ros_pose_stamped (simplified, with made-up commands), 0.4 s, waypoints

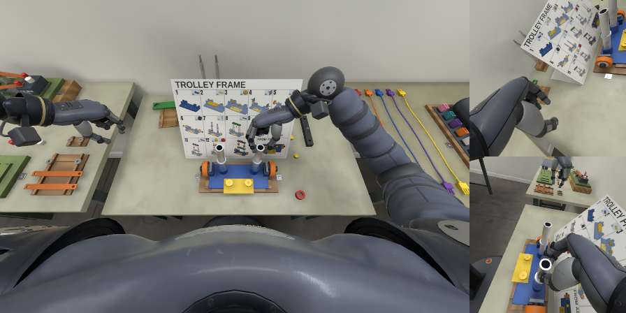R 353 -76 192, -42 12 -90, 25 97 1, 16, tips 15 30 124, 24 61 125, 7 61 125, -10 43 56, -22 42 51. L 380 349 223, -1 0 -100, -76 65 1, 17, tips 15 -25 124, 15 -69 126, 6 -44 74, -10 -40 66, -22 -39 59. Base. Head 0 63. Camera 113 0 611, 45 0 -89, 0 -100 0
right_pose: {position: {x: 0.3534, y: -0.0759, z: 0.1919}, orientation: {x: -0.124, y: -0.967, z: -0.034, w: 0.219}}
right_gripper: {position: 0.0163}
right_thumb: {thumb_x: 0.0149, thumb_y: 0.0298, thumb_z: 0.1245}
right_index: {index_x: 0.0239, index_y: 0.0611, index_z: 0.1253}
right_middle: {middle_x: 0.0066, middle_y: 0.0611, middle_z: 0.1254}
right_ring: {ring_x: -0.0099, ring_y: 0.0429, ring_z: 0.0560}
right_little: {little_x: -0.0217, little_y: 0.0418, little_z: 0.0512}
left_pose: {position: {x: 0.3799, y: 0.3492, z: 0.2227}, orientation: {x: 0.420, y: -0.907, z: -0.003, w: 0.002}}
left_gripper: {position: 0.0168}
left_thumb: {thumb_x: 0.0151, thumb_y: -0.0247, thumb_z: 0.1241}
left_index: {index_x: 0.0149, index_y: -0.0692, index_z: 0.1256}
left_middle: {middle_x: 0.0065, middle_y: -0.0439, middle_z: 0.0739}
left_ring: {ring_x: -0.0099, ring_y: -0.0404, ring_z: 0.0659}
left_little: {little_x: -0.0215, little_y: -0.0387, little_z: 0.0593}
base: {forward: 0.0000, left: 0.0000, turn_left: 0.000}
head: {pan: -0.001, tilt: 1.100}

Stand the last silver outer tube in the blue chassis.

right_pose: {position: {x: 0.3535, y: -0.0759, z: 0.1919}, orientation: {x: -0.128, y: -0.966, z: -0.035, w: 0.223}}
right_gripper: {position: 0.0204}
right_thumb: {thumb_x: 0.0149, thumb_y: 0.0273, thumb_z: 0.1246}
right_index: {index_x: 0.0239, index_y: 0.0639, index_z: 0.1255}
right_middle: {middle_x: 0.0066, middle_y: 0.0639, middle_z: 0.1256}
right_ring: {ring_x: -0.0102, ring_y: 0.0424, ring_z: 0.0562}
right_little: {little_x: -0.0211, little_y: 0.0410, little_z: 0.0518}
left_pose: {position: {x: 0.3797, y: 0.3492, z: 0.2228}, orientation: {x: 0.420, y: -0.907, z: -0.003, w: 0.002}}
left_gripper: {position: 0.0172}
left_thumb: {thumb_x: 0.0152, thumb_y: -0.0247, thumb_z: 0.1241}
left_index: {index_x: 0.0152, index_y: -0.0693, index_z: 0.1254}
left_middle: {middle_x: 0.0064, middle_y: -0.0439, middle_z: 0.0739}
left_ring: {ring_x: -0.0099, ring_y: -0.0404, ring_z: 0.0653}
left_little: {little_x: -0.0210, little_y: -0.0388, little_z: 0.0585}
